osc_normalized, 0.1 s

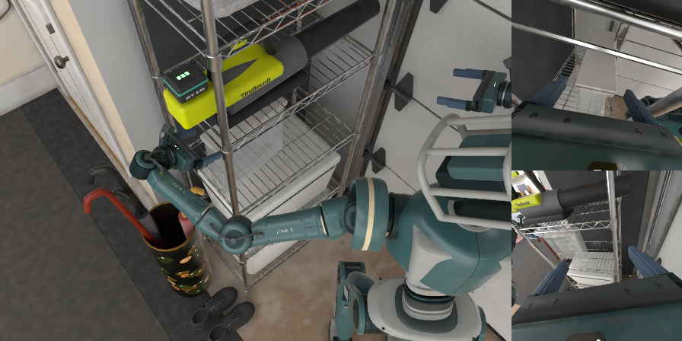R 401 3 428, 43 84 -32, 89 -46 0, 110. L 258 660 278, 69 -59 -42, -65 -76 -1, 104. Camera -470 395 1284, 54 9 -84, 12 -99 -3

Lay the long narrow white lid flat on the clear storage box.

[0.000, 0.000, 0.000, 0.000, 0.000, 0.000, -1.00, -0.090, 0.053, 0.015, 0.008, 0.013, 0.063, -0.90]
